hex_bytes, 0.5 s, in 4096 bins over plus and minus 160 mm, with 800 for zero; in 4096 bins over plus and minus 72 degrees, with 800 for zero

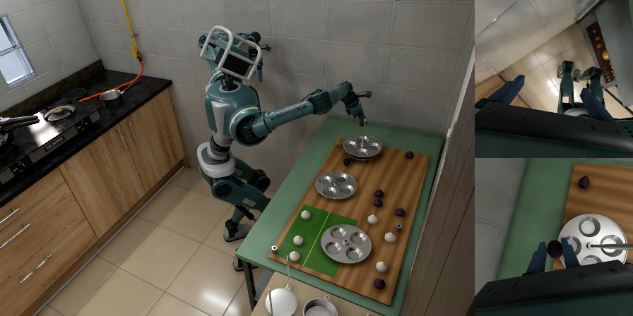R 505 1005 1490, 51 86 -6, -12 0 -99, 29. L 4 877 1861, 0 100 0, 28 0 -96, 110. Base. Camera 1143, -7 61 79, 99 12 0

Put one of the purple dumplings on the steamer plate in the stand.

60195F7CA7417FC944BED800800800800800800000800800800
